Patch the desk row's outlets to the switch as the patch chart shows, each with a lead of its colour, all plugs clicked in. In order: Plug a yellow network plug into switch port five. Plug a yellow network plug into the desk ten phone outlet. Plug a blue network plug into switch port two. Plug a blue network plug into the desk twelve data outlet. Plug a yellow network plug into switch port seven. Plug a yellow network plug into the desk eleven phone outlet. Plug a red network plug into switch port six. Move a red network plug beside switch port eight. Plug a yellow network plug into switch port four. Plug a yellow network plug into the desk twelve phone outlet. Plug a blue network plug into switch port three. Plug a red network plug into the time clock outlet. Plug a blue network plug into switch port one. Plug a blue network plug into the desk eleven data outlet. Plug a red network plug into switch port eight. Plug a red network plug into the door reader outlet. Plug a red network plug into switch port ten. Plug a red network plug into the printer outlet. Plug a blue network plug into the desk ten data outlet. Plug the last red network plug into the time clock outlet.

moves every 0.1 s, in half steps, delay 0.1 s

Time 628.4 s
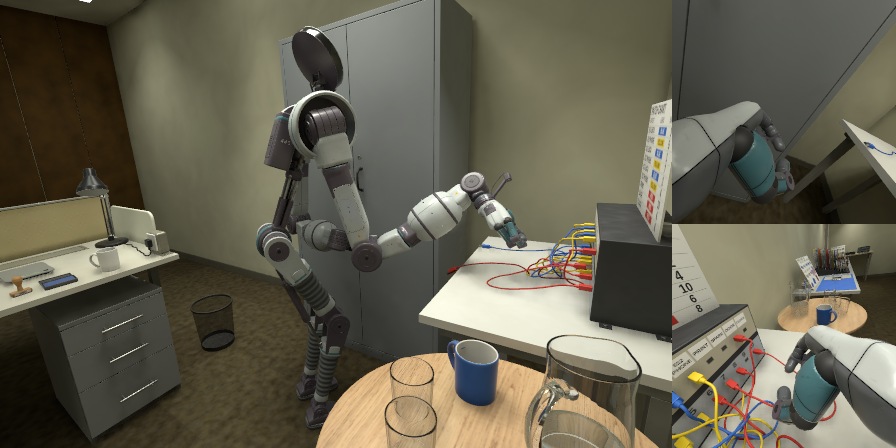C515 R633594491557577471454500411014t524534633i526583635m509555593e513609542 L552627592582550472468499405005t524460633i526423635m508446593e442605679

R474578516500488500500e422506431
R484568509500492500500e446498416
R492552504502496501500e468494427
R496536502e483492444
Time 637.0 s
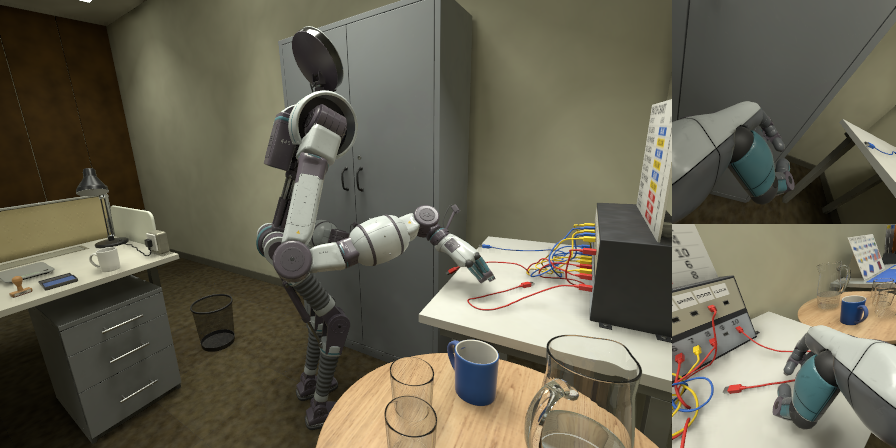C515 R611610480567574500500500400005t525540632i527576635m509555592e466590484 L552627592582550472468500405005t524460633i526423635m508446593e442605679

R585522503501482491500t499499501e553500481
R574526503502486494500i500501500e549500486
R561526504501488496500
R547520503501490498500
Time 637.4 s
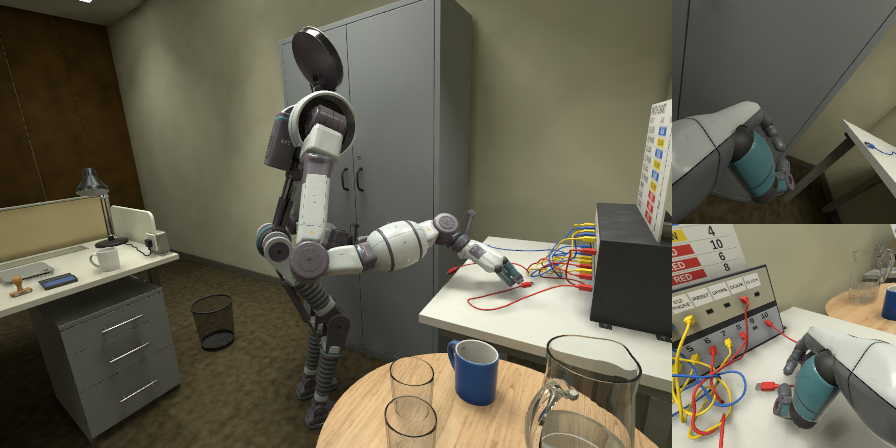C515 R629615482570571509512500401007t524539633i526578636m509555593e477590480 L552627592582550472468500405005t524460633i526423635m508446593e442605679

R532514503500494500500
R516506501
R504504501
hold
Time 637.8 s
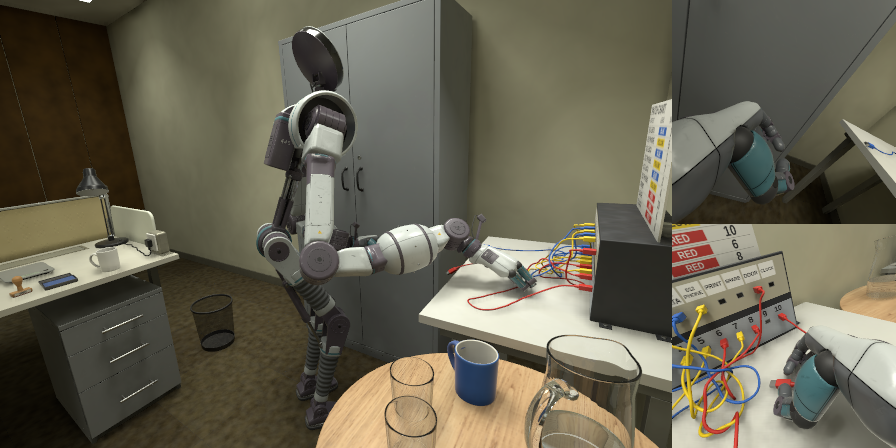C515 R635618482570571511516500401007t524539633i526578636m509555593e481590480 L552627592582550472468500405005t524460633i526423635m508446593e442605679

hold
R502504497500506500500
R503510495500510500500
R503512500
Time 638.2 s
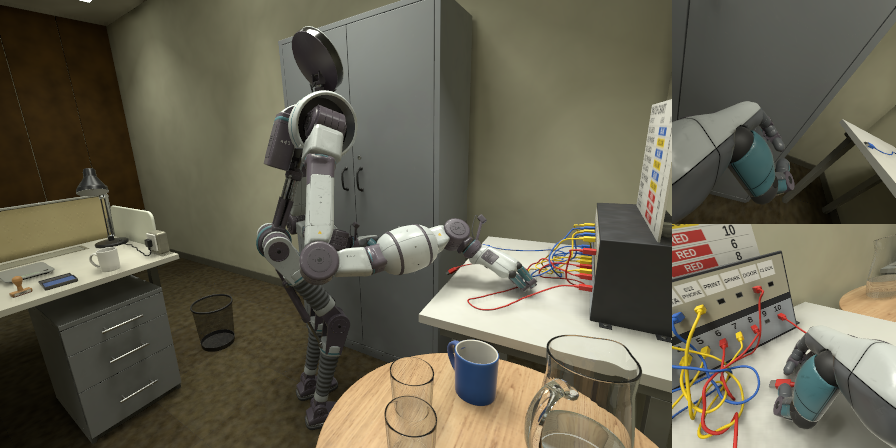C515 R635619482570571509513500401007t524539633i526578636m509555593e482592483 L552627592582550472468500405005t524460633i526423635m508446593e442605679

R502512501500502500500e502502504
R500508500e501500498
hold
hold
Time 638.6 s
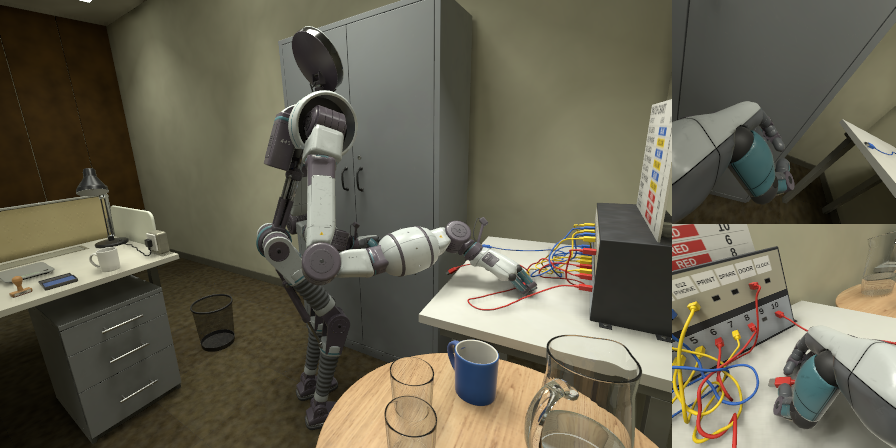C515 R635621482570571508511500401007t524539633i526578636m509555593e482593483 L552627592582550472468499405005t524460633i526423635m508446593e442606679

Rt500504500i500496500
Rt500505500i500495500
Ri500495500
Rt500499500
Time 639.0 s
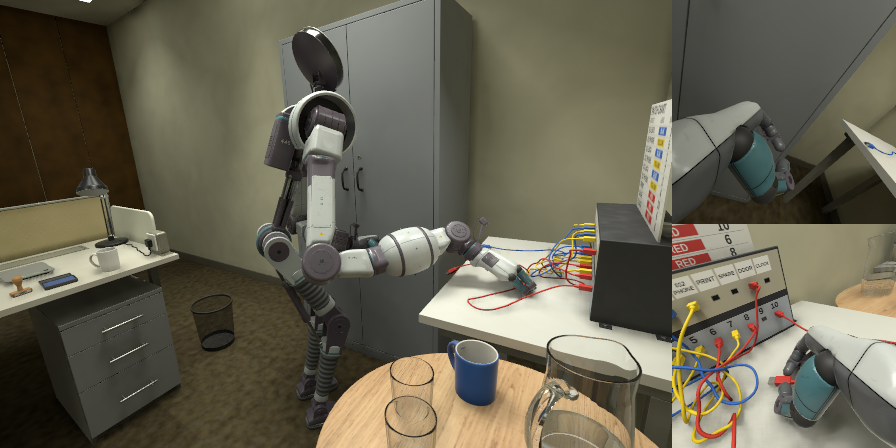C515 R635621482570571508511500401002t524542633i527574636m509555593e482593483 L552627592582550472468499405005t524460633i526423635m508446593e442605679

Rt501506497i502493496m500500498
Rt502514493i503486492m500499496
Rt503520490i504481489
Rm500500496
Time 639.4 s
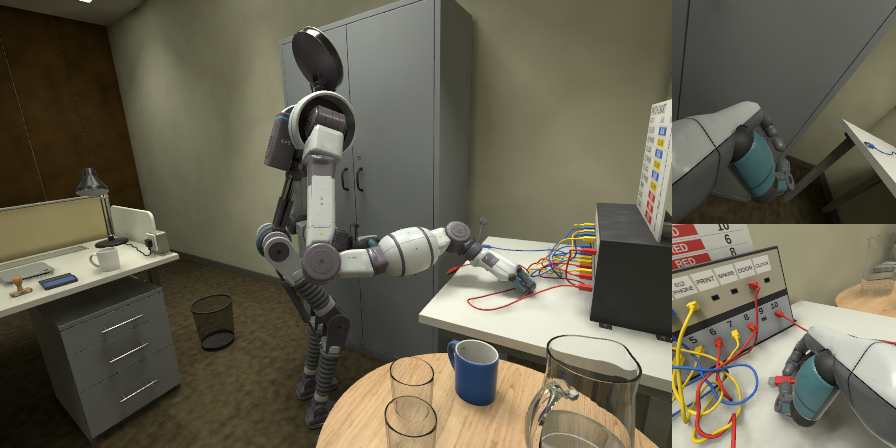C515 R635621482570571508511500401000t524543633i527572635m509554590e482593483 L552627592582550472468500405005t524460633i526423635m508446593e442606679

Rm500500496
Rm500500496
Rm500500496
hold
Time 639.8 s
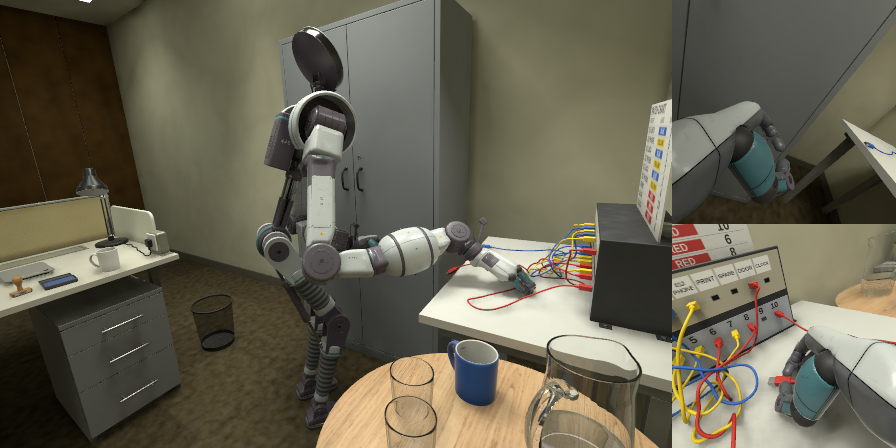C515 R635621482570571508511500401000t524543633i527572635m509554586e482593483 L552627592582550472468500405005t524460633i526423635m508446593e442606679

Rm500500496
R499488502500502500500
R498468503500506500500m500500497
R501440506500512500500m500501498e521506508
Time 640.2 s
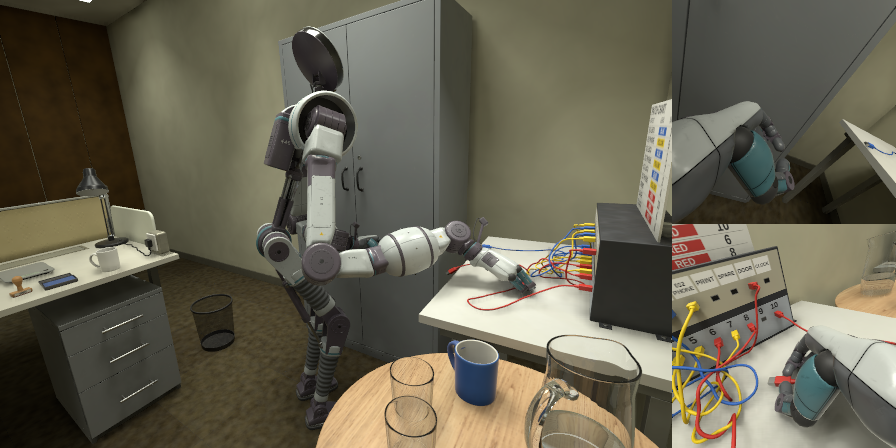C515 R635619482570571507510500401000t524543633i527572636m509554581e483593484 L552627592582550472468500405005t524460633i526423635m508446593e442606679

R504416508500520500500e546510515
R513406509500530503500m500501498e573518532
R520414509501538506500e602524547
R530422506500544507500e622522556
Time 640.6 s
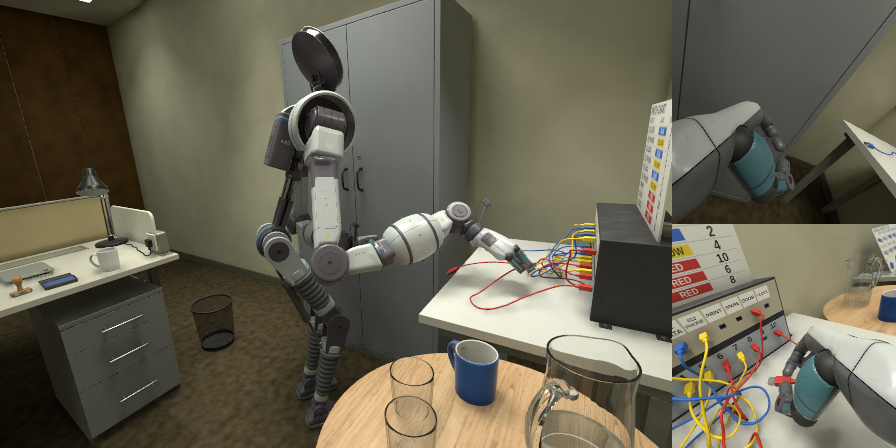C515 R637601483570571495492501400001t524543633i527572636m509555579e497596490 L551627592582550472468500405005t524460633i526423635m508446593e442605679

R535432502500548507500e634514559
R540440501501550506500e639508577
R543452498501550506500e636508609
R551464494502550504500e634500625
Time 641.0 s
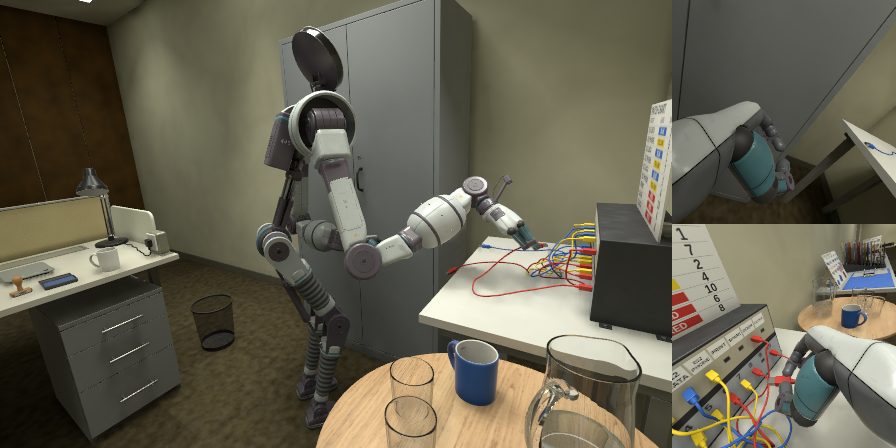C515 R644588482562574473459501409001t524543633i527572636m509555578e525599507 L552627592582550472468500405005t524460633i526423635m508446593e442605678

R562476487502548504500e633484624
R568486476500538503500e619472610
R566496468499526502500e593468587
R556504466497514500500e568472567
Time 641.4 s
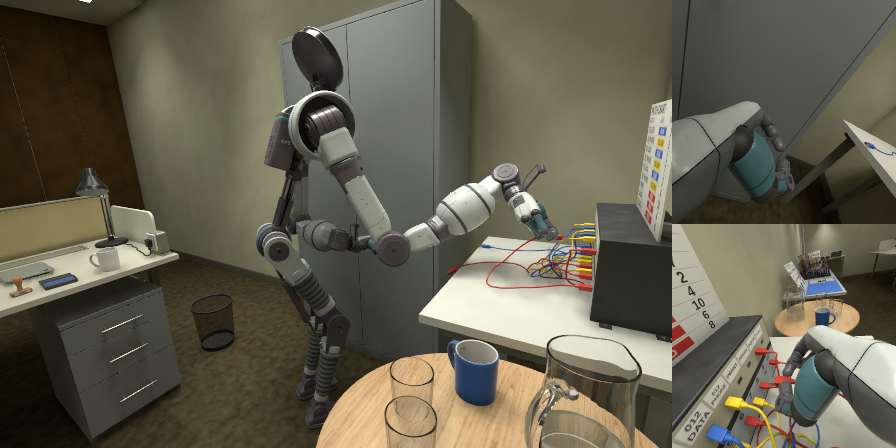C515 R656583478549576457433502426001t524543633i527572636m509555578e550594530 L552627592582550472468500405005t524460633i526423635m508446593e442605679

R543506474497506500500e545478541
R526504484498502499500e523488516
hold
hold
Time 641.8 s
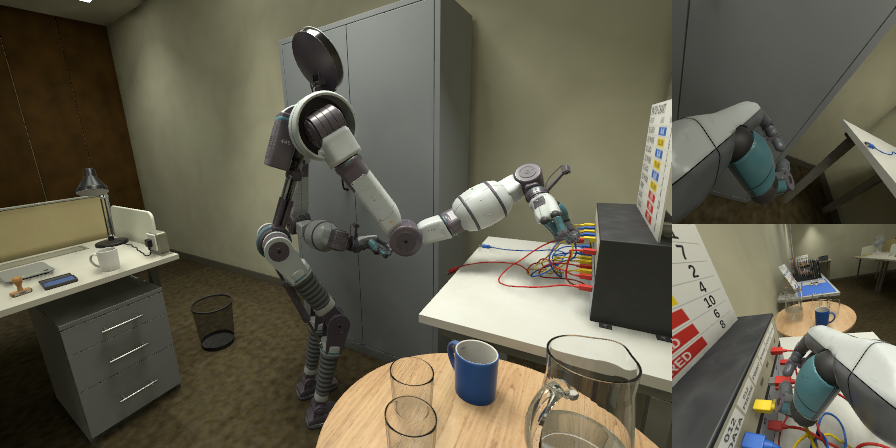C515 R664585472547576455430501429001t524543633i527572636m509555578e556591536 L552627592582550472468499405005t524460633i526423635m508446593e442605679

R500500500
hold
R504500498502498504500e507494507
R510498492509494511500e524486522
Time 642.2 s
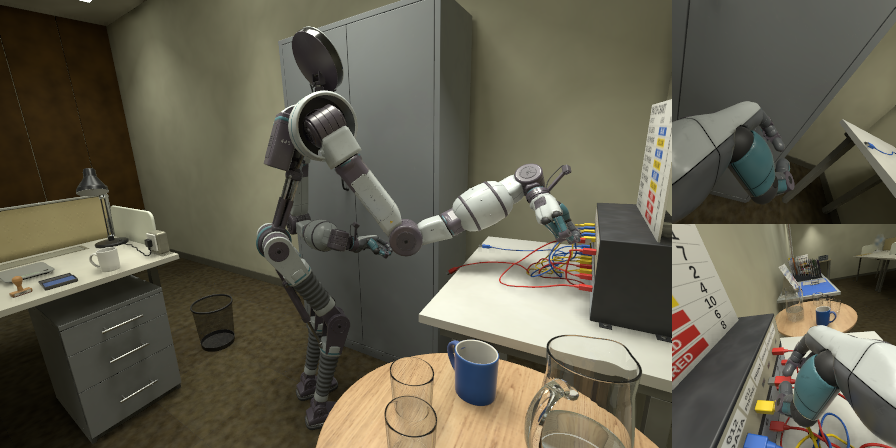C515 R664585472547576455430501429001t524543633i527572636m509555578e557591536 L552627592582550472468500405005t524460633i526423635m508446593e442605679

R511498491509494511500e527484524
R505500496505496506500
hold
hold
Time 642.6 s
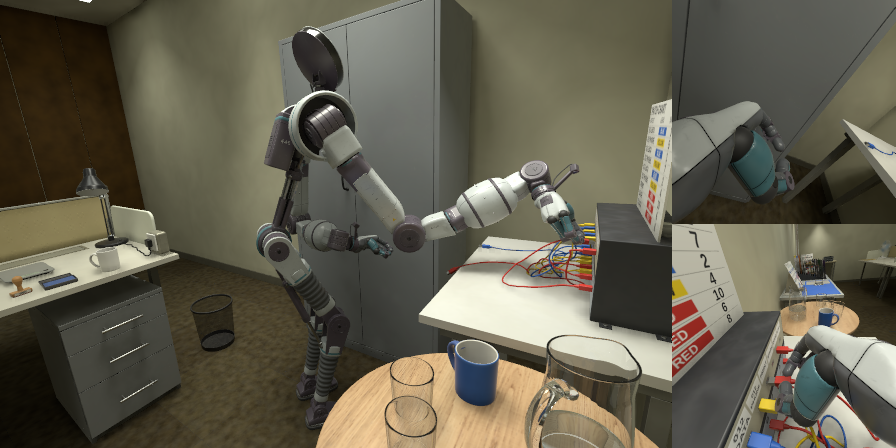C515 R665585471543581461432501426001t524543633i527572636m509555578e560589539 L552627592582550472468499405005t524460633i526423635m508446593e442605679

hold
R500500500499502502500
R500500500500502503500
R502500497502502501500
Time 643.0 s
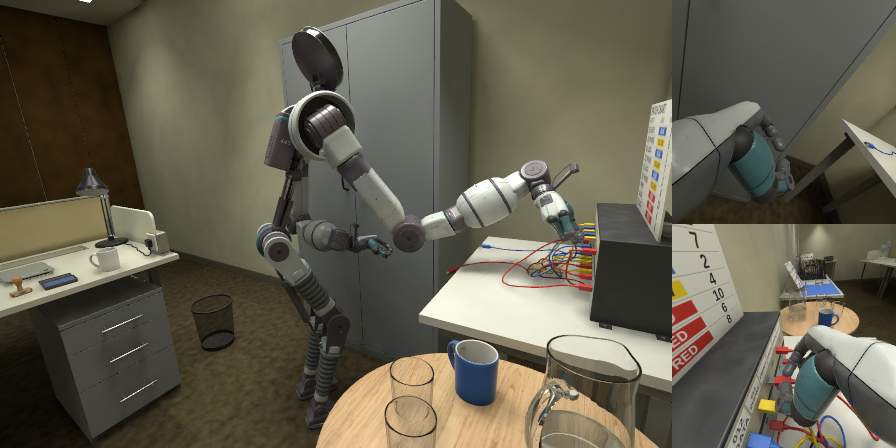C515 R665585471543581460432500427001t524543633i527572636m509555578e561588539 L552627592582550472468500405005t524460633i526423635m508446593e442605679

R505500493
R507500493
R509500494
R510500492
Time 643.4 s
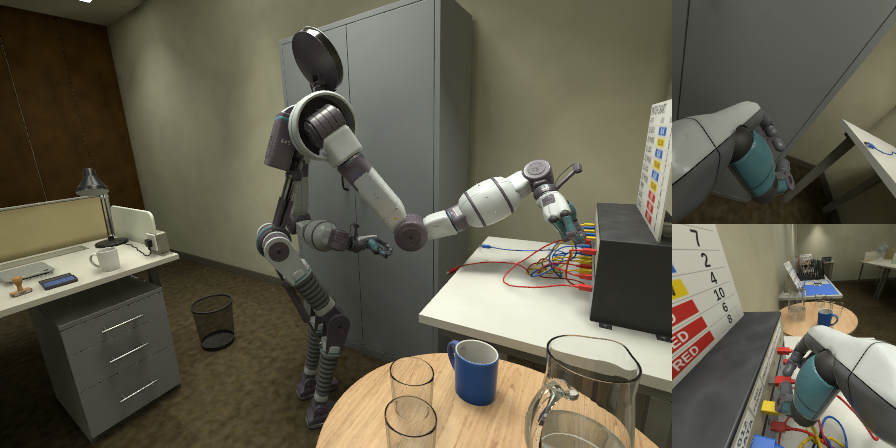C515 R666585470542582460431500427000t523543633i527572636m509555578e562587539 L551627592582550472468500405005t524460633i526423635m508446593e442605679

hold
R508502496
hold
hold
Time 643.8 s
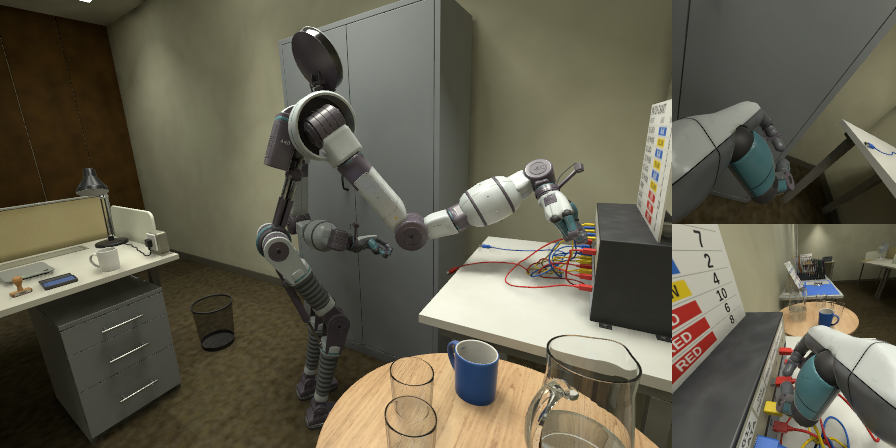C515 R667584470542582461432500427000t522543633i527572636m509555578e562587539 L551627592582550472468499405005t524460633i526423635m508446593e442605679

R505504496
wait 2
R508502496
R509502494
R512502494
hold
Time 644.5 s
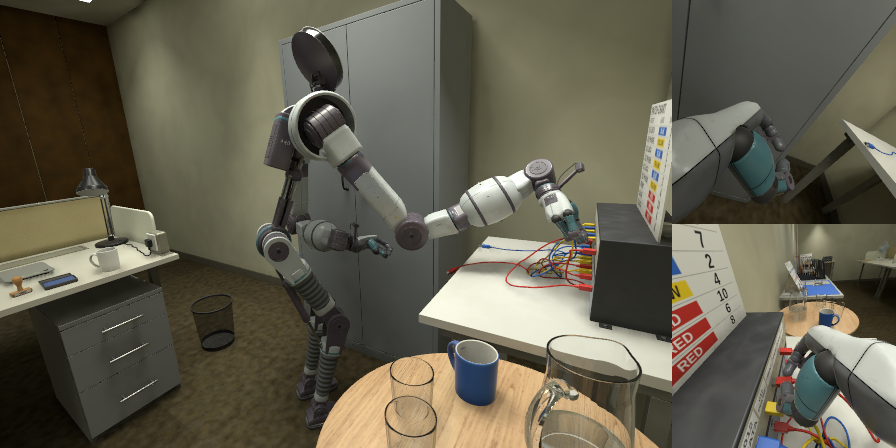C515 R667584470542582461432500427000t522543633i527572636m509555578e563587538 L551627592582550472468499405005t524460633i526423635m508446593e442605679

R509504494
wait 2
R508504496
R512506494499502502500
R515506493
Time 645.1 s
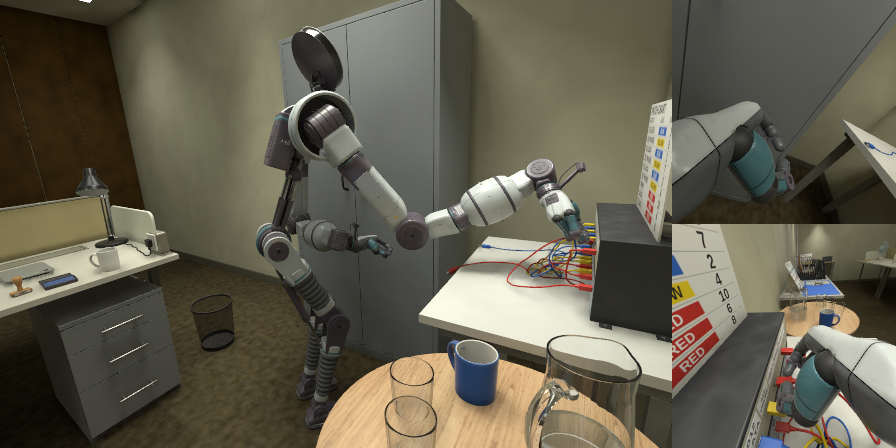C515 R668584469542582460431500427000t522543633i527573636m509555578e564586538 L551627592582550472468499405005t524460633i526423635m508446593e442605679

R516506491500502500500
R516508491
R516508491
R516508491
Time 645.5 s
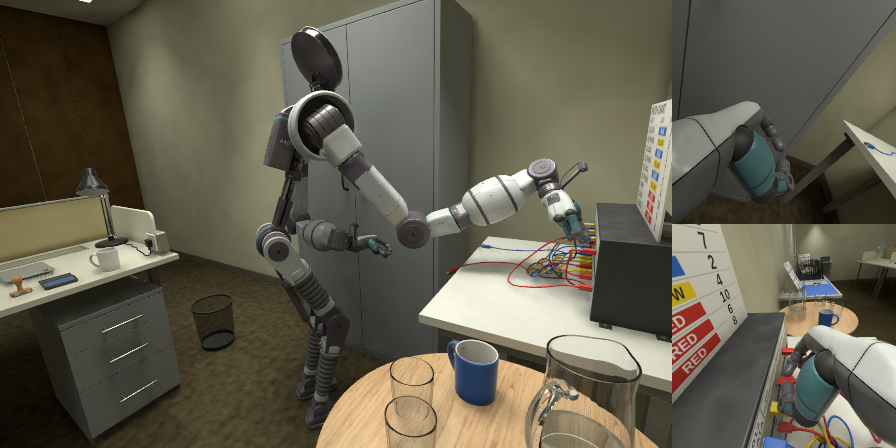C515 R669584469542581460430500428000t521544632i527573636m509555578e565585538 L551627592582550472468499405005t524460633i526423635m508446593e442605679

hold
hold
hold
hold
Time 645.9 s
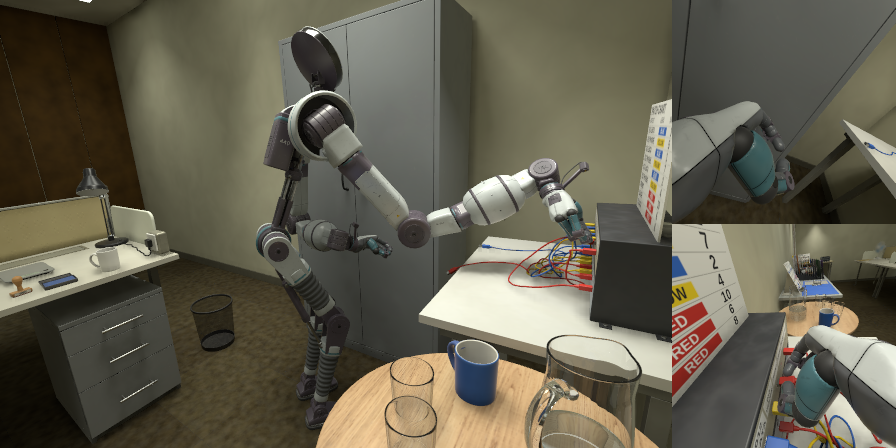C515 R669584469542581460430501428000t520544632i527573636m509555578e565585538 L551627592582550472468499405005t524460633i526423635m508446593e442605679

R505508496
R501506498500500503500
R501506498
R501506498t504514494i503485492
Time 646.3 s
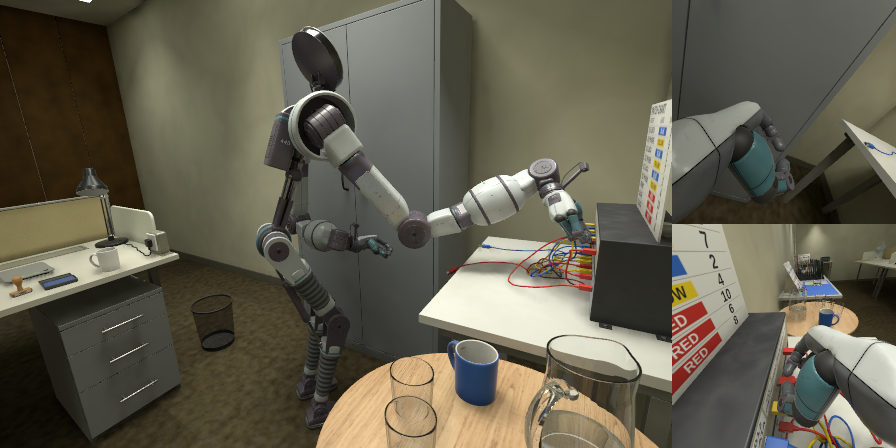C515 R669584469541582460430500428000t521544632i527573636m509555578e565585538 L552627592582550472468499405005t524460633i526423635m508446593e442605679

Rt501505498i501495498
Rt499500500i499500500
Rt499499500i499501500
Rt500499500i500501500
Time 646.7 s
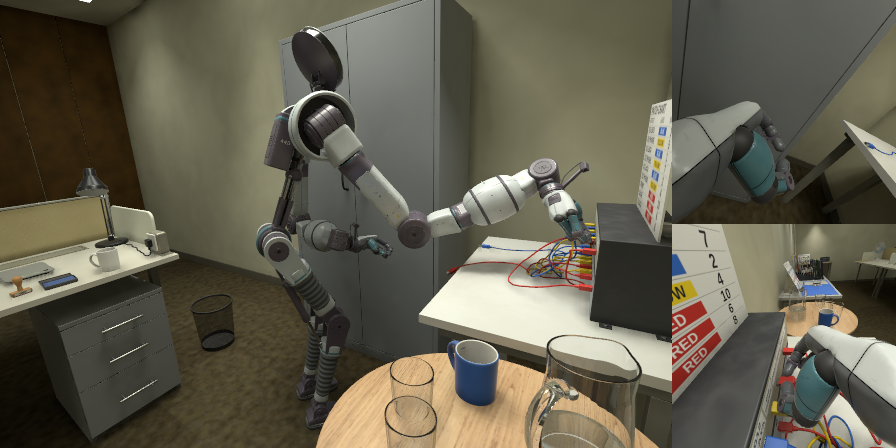C515 R669584469541582460430500428001t521543632i526574636m509555578e565585538 L551627592582550472468499405005t524460633i526423635m508446593e442605679

Rt500498500i500501500
Rt500497500i500502499
Rt500496500
Ri500501500
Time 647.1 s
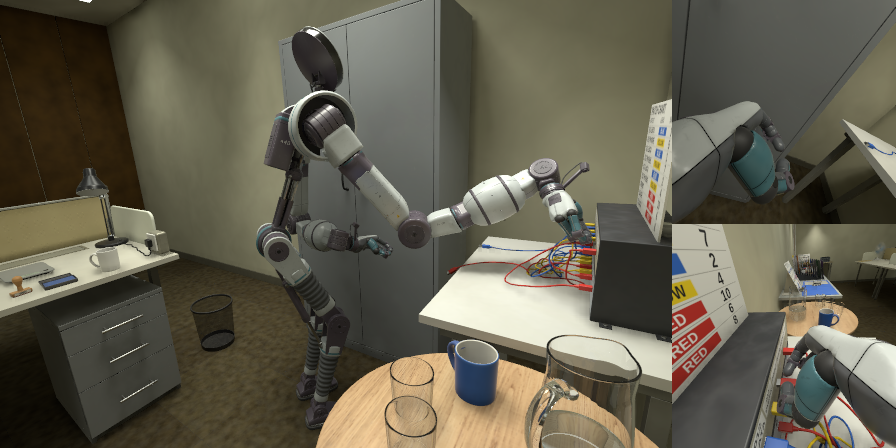C515 R669584469541582460430500428004t521542631i526576636m509555578e565585538 L551627592582550472468500405005t524460633i526423635m508446593e442605679

Rt499496501
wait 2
R498504503500500497500
R493502507501500496500
R488502511501500496500t498498501
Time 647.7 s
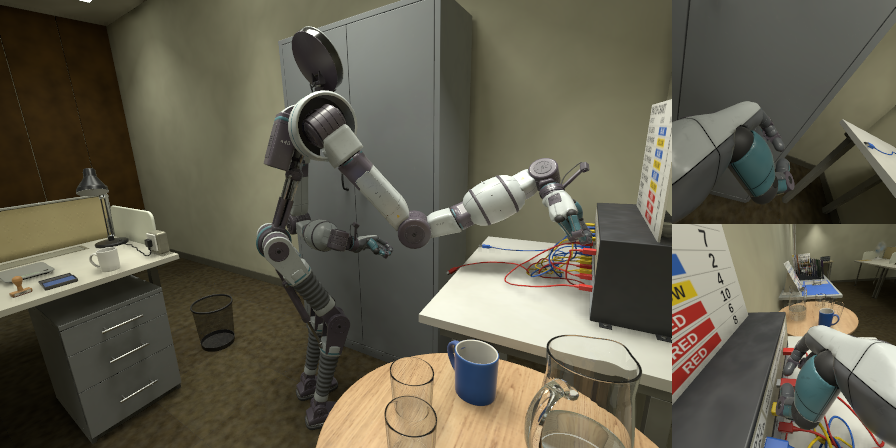C515 R669584469543581461430502428006t521539632i526576636m509555578e564586539 L552627592582550472468500405005t524460633i526423635m508446593e442605679

R484504513502498494500
R481504513503498492500t498500501
R483504510503498492500t500501501m500500501
R491502506t503502500m500499507
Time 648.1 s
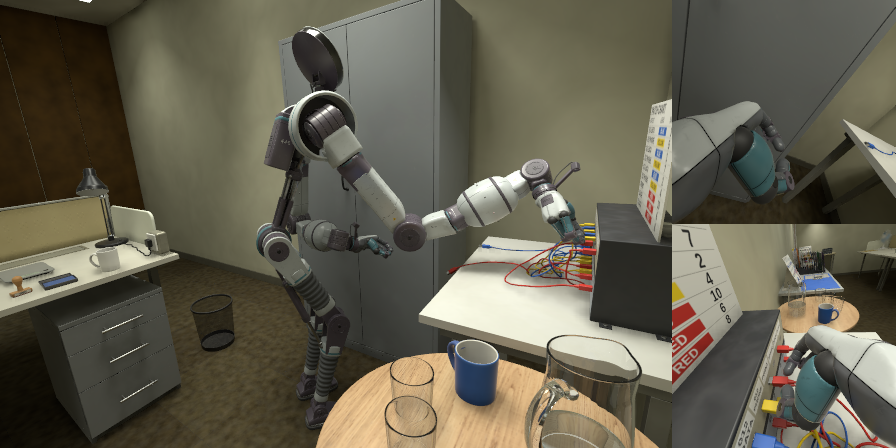C515 R665584472547580463431506427007t519538633i526576636m509555578e559590542 L552627592582550472468500405005t524460633i526423635m508446593e442605679

R498502503m500498509
Rt503501500i500500499m500498509
Rm499500507
Rm499501505
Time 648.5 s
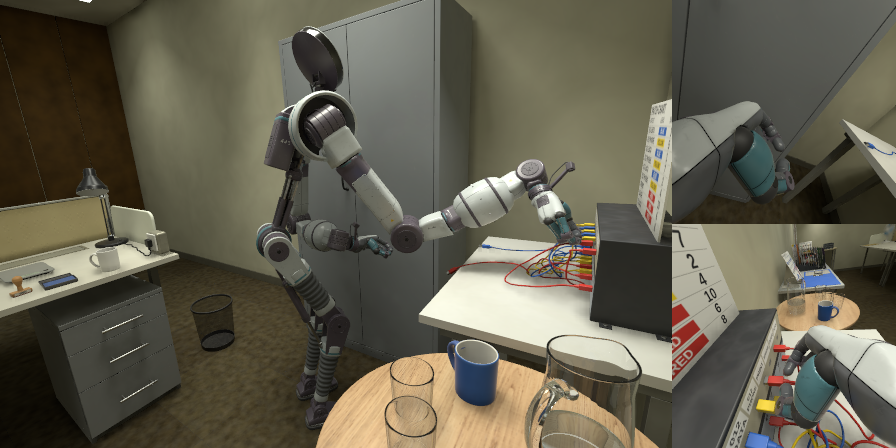C515 R664585472548579463432507427004t523540633i527576635m509553588e559590542 L552627592582550472468500405005t524460633i526423635m508446593e442605679

R497502500502500494500t501500500m500501503
R497506500504500488500t501501500i500499500m500501502
R497510500504498488500t501505500i501495500
R497510500502498490500
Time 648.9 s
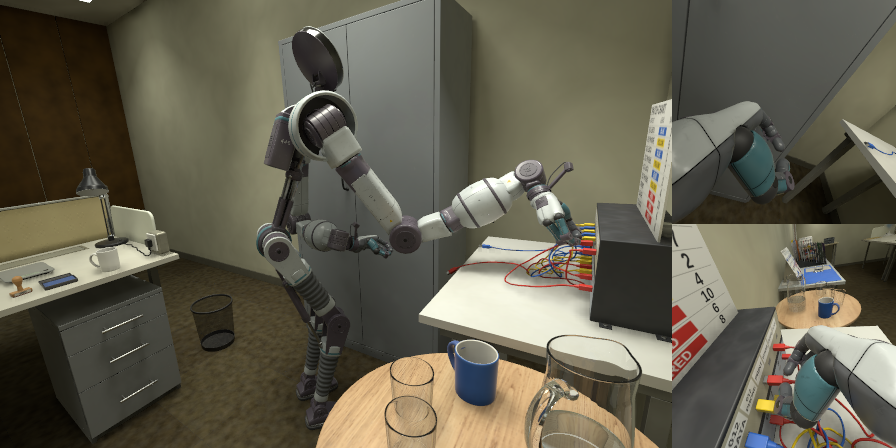C515 R664586473553577464433512427004t524540633i527576635m508554592e557591543 L552627592582550472468500405005t524460633i526423635m508446593e442605679

R497508500502500494500i500495500
Rt500503500i500495500
R506498499t500501499i500497499
R511498495t501509495i502491495m500500497
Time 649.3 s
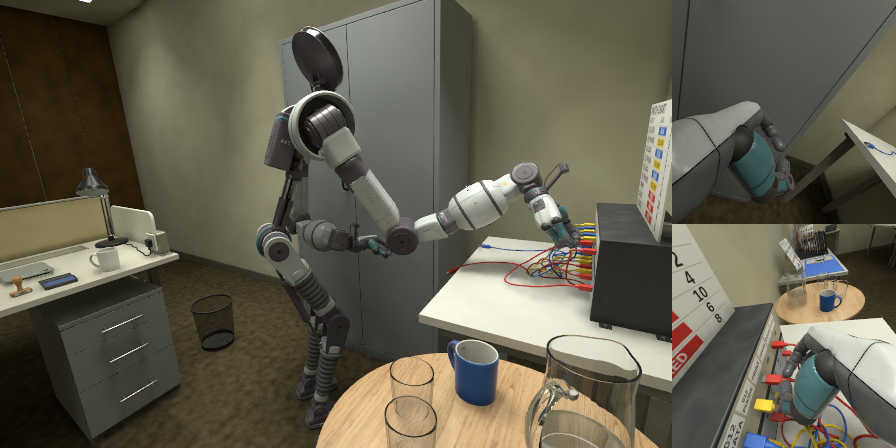C515 R664587473556576465433516427000t524544634i527571636m508555593e556592544 L552627592582550472468500405005t524460633i526423635m508446593e442605679

R515498493t503516491i504484490m500499496
R514498490t504519489i504483489
R515498489t504520489i504481489m500500496
R517498490m500500496
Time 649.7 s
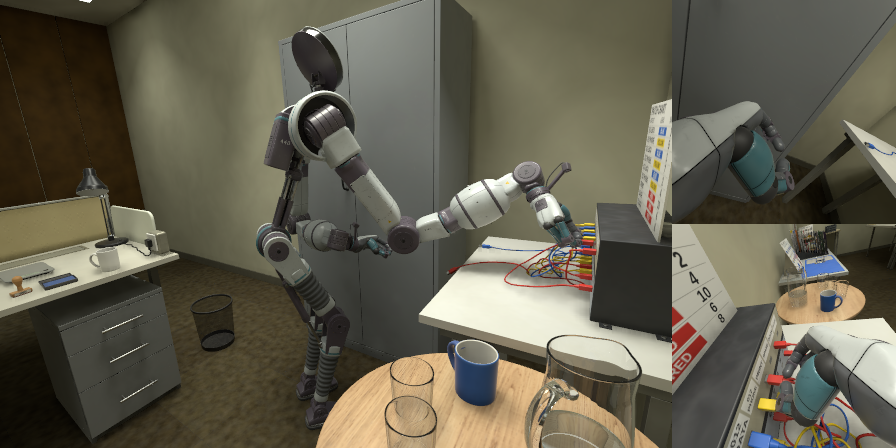C515 R665586472555576465433516427000t523544633i527571635m508554589e557591543 L551627592582550472468499405005t524460633i526423635m508446593e442605679

R517500490m500500496
Rm500500496
R515500493
Rm500500496
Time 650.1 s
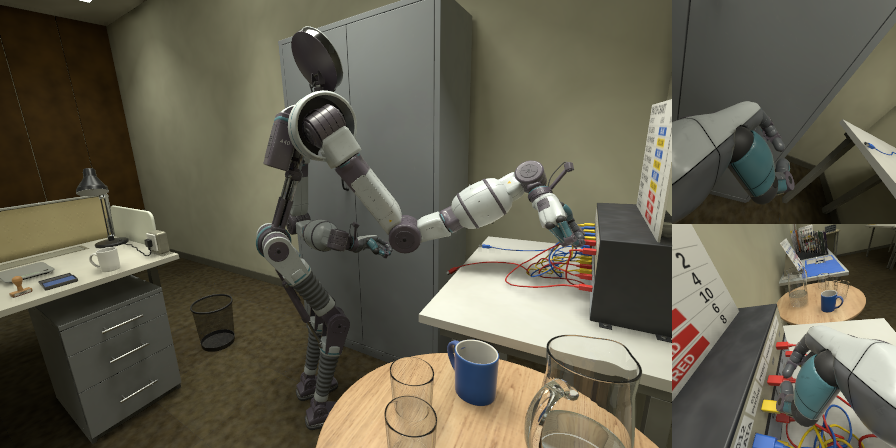C515 R666586471555576465433516427000t522544633i527572636m508554584e558591543 L551627592582550472468500405005t524460633i526423635m508446593e442605679

hold
Rm500501497
hold
R506500499
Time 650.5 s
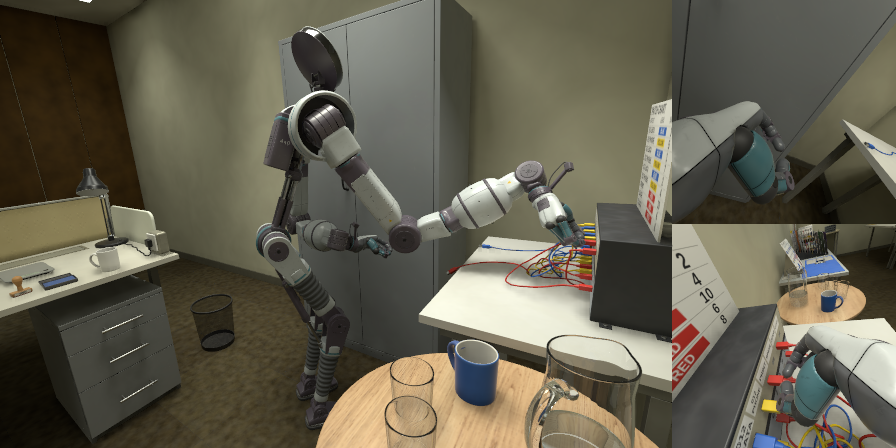C515 R666586471555576465433516428000t522544633i527572636m508555579e558591543 L551627592582550472468500405005t524460633i526423635m508446593e442605679

R498500503t503515493i503485492
R495502507t501505497i501495497
R495500507t500500499i500501500
R497500505t499499500
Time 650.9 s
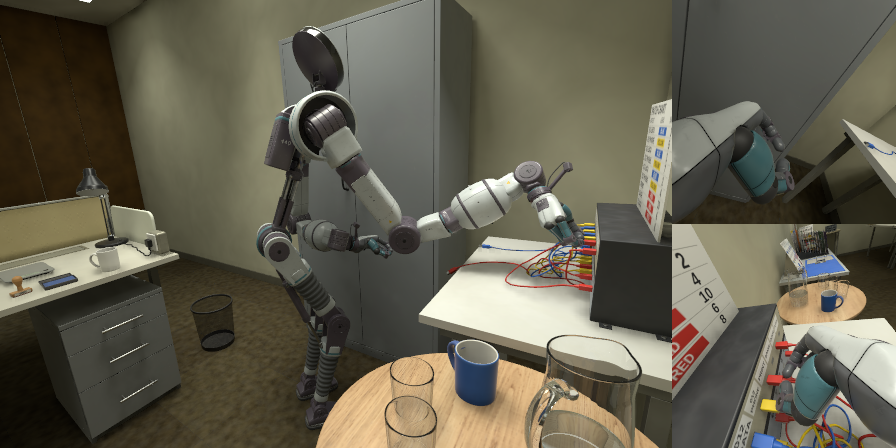C515 R666586472556576465433516427000t523545633i527572636m508555579e557591544 L552627592582550472468500405005t524460633i526423635m508446593e442605679

Rt499498500i500502500
Rt500497500i500503500m500499502
Rt501497500i500503500m500499507
Rm500498509
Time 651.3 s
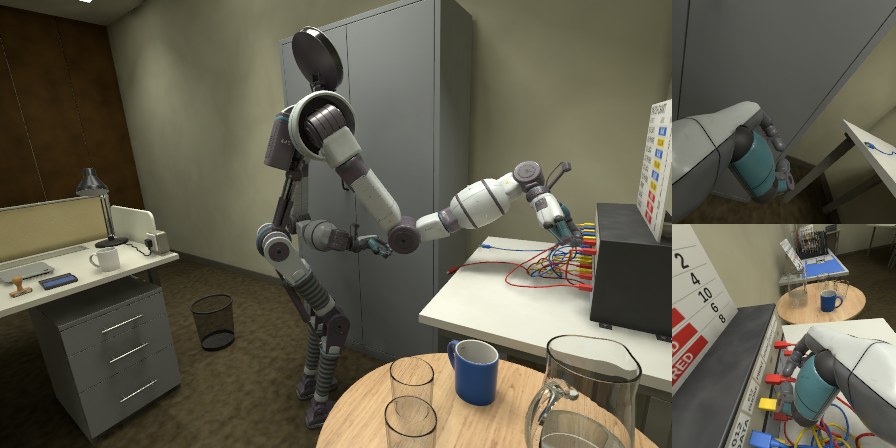C515 R665586472556576465433516427002t523542633i527575636m508554582e557591544 L552627592582550472468499405005t524460633i526423635m508446593e442605679

Rt501499500i500501499m500500508
R493488503m500501506e497502493
R485466507m500501504
R472452522500492500500
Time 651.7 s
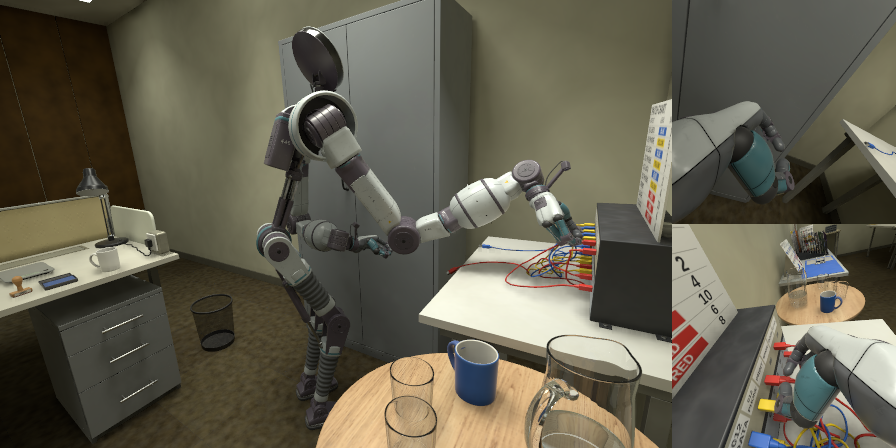C515 R664583473556576465433516427004t524541633i527576635m508554591e557591543 L552627592582550472468500405005t524460633i526423635m508446593e442605679

R457450543500478500500
R450464561500466500500t500498500i499502500m500500501
R454482566498456499500e422540499
R459500566497450500500e412542490
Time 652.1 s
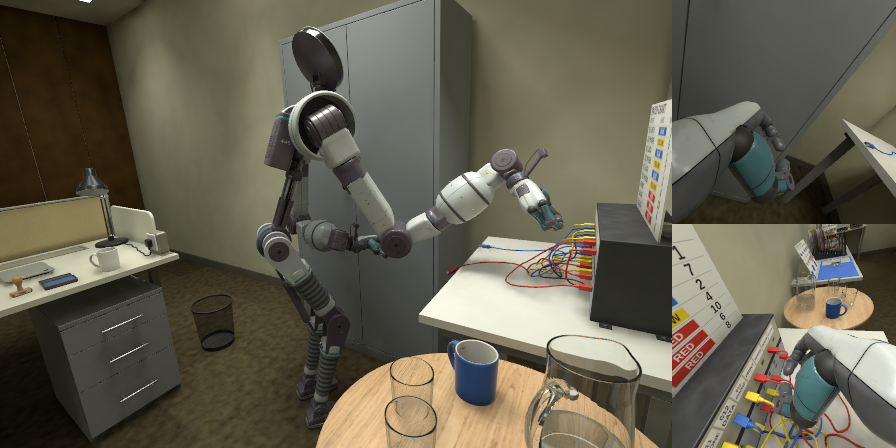C515 R655574485563575479452516413006t524540633i526577635m508554593e545598545 L552627592582550472468499405005t524460633i526423635m508446593e442605679

R463512567497448500500e412540490
R467514568498448499500e410536469
R468514570498448499500e406528425
R469516569497448498500e406516393
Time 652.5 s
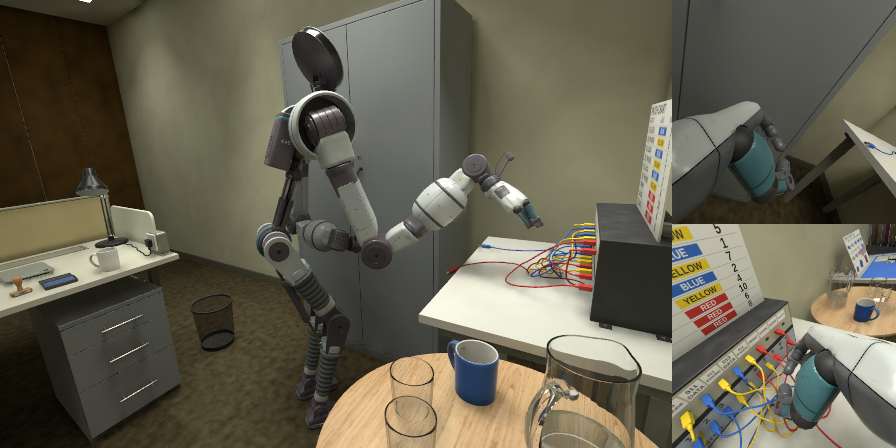C515 R647577501566575502488513402007t524539633i526578635m508554593e526605537 L552627592582550472468499405005t524460633i526423635m508446593e442605679

R473518567497446498500e413510408
R480516564498444499500e427504434
R485514560500444497500e437500447
R489514558498444496500e444496444
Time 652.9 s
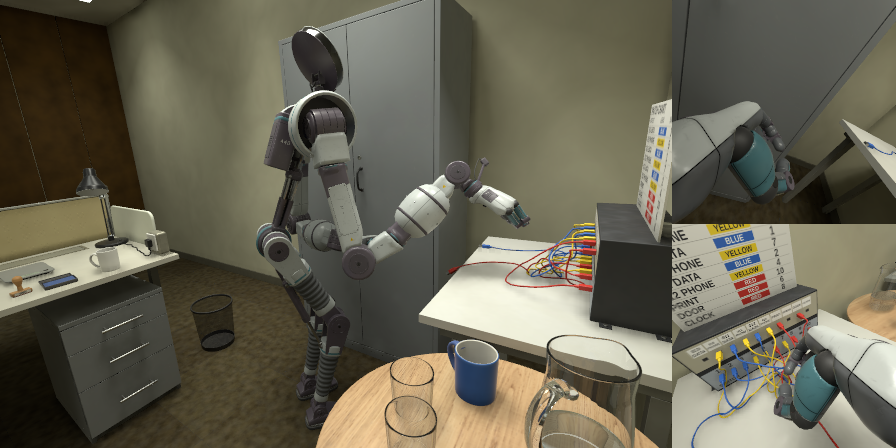C515 R643580516562574526528510404007t524539633i526578635m508554593e510606521 L552627592582550472468499405005t524460633i526423635m508446593e442605679

R491514555498444496500e451492437
R496510551501444496500e462484432
R500512549501444496500e472480429
R503514551502444494500e483476427
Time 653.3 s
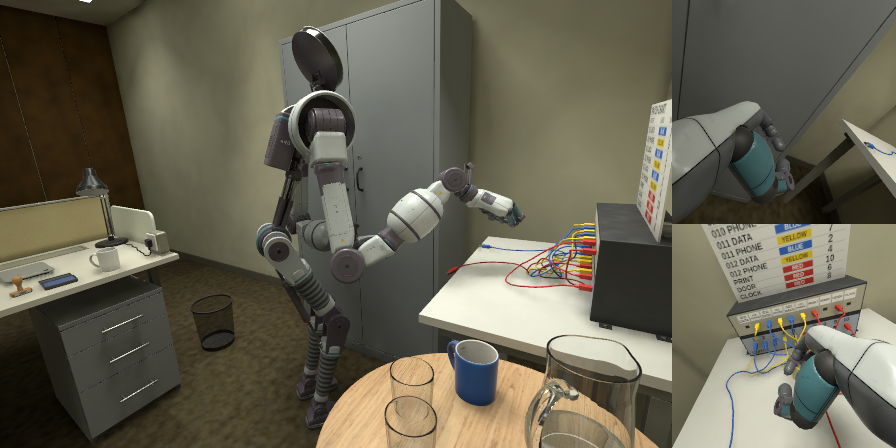C515 R641582529548574547564507424007t524539633i526578635m508554593e502603507 L552627592582550472468500405005t524460633i526423635m508446593e442605679

R505516552502446494500e493472427
R509514553502446494500e507468427
R514514554502444494500e522464430
R517516553501444496500
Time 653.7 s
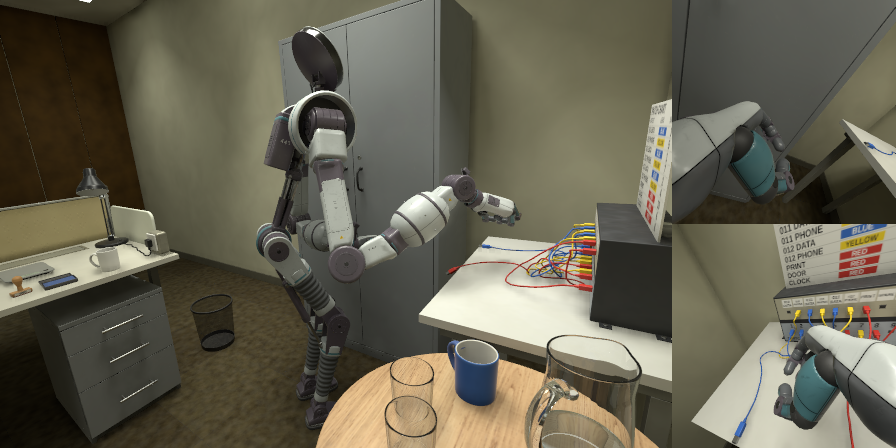C515 R642586542528573563590503456007t524539633i526578635m508554593e503597492 L551627592582550472468500405005t524460633i526423635m508446593e442606679

R518518554502446497500
R521520554505446496500
R522522552505446496500
R521524551502448497500
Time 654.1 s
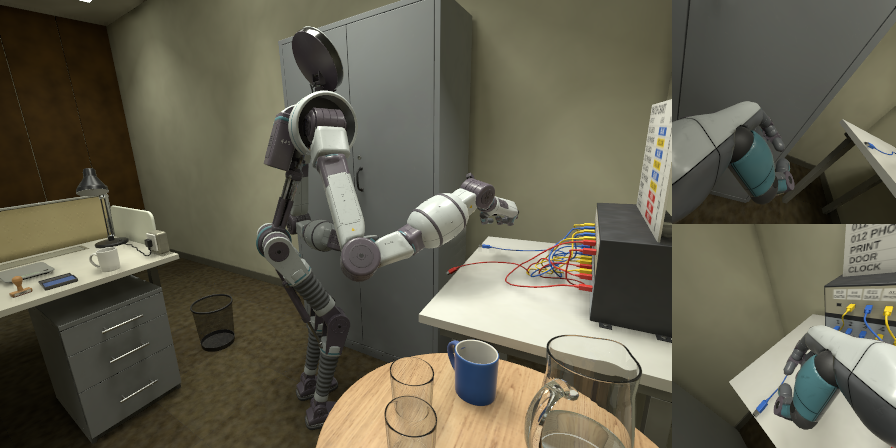C515 R645590555502572570600501496007t524539633i526578635m508554593e515588480 L552627592582550472468500405005t524460633i526423635m508446593e442605679

R522528549501448498500
R523532548503448500500e584478512
R523538548503448500500e586486531
R520550545503448500500e585490542
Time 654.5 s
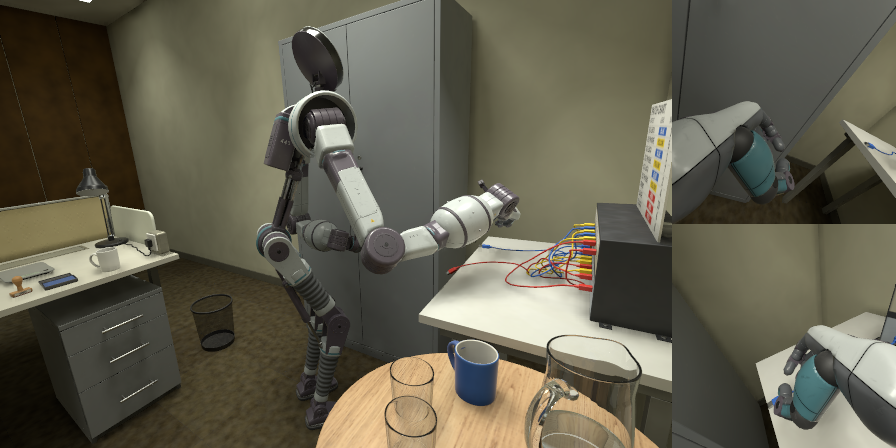C515 R647597566475571566594500535007t524539633i526578635m508554593e533583482 L552627592582550472468500405005t524460633i526423635m508446593e442605678

R516560540500448500500
R512566532500454500500
R506564523500462500500
R501558516500472500500
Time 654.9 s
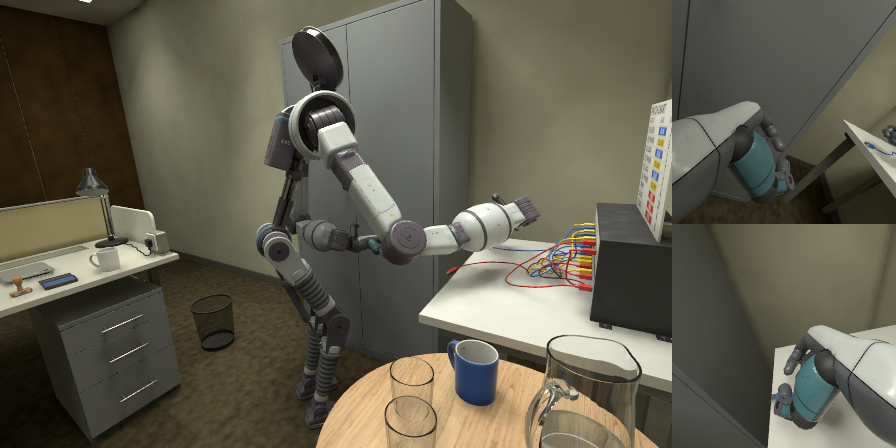C515 R648611574454571554576499565007t524539633i526578635m508554593e548582492 L552627592582550472468500405005t524460633i526423635m508446593e442605678

R500544510498480499500
R499530504498488499500
hold
R500502500
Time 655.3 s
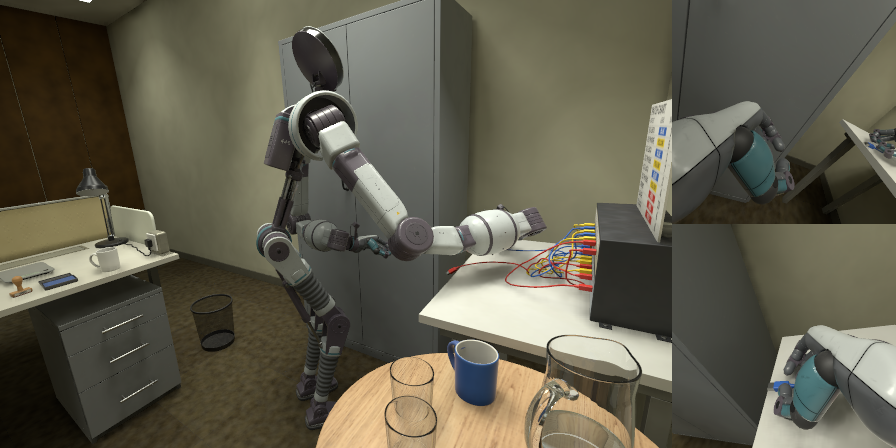C515 R648618575449571549569499573007t524539633i526578635m508554593e552581497 L552627592582550472468500405005t524460633i526423635m508446593e442605679

hold
hold
R496506502499502502500
R492512504499504502500
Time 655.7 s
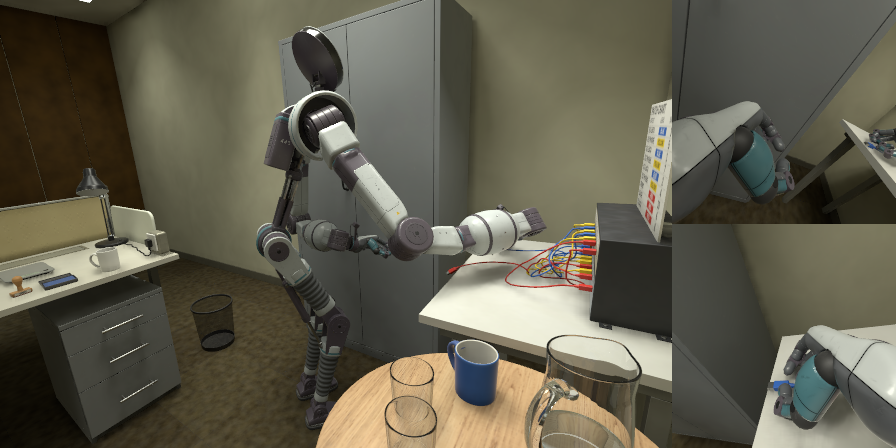C515 R648618575449571549569500572007t524539633i526578635m508554593e552582497 L552627592582550472468500405005t524460633i526423635m508446593e442605679

R494516505
R497514500
R500508500
hold
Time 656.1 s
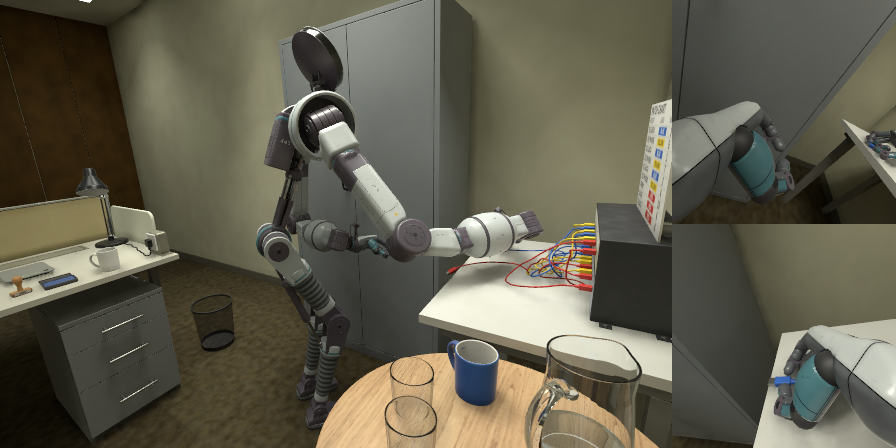C515 R647621575450571549570500571007t524539633i526578635m508554593e551583497 L552627592582550472468500405005t524460633i526423635m508446593e442605679

Rt500503500i500499500
Rt500506500i500495500
hold
R500502500i500495500
